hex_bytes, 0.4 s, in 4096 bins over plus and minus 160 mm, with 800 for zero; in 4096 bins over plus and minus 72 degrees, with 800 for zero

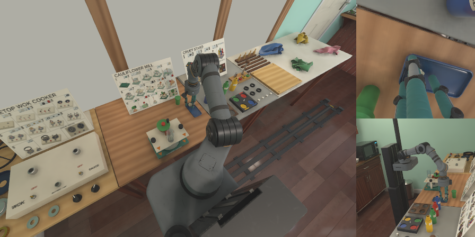R 94 810 696, 0 100 0, 100 0 2, 47. Base. Head -31 55. Camera 838, 0 82 57, 100 0 0

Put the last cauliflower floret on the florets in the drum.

8037F88048117FF802CC0800800800800800
